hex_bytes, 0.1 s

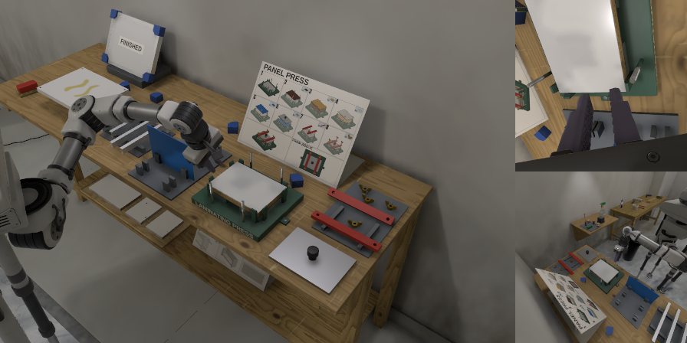R -130 867 1057, 23 93 30, -57 38 -73, 20. Base. Camera 1029, 0 65 76, 100 1 0

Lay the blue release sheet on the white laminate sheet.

6A779C7D0728802803C21800800800
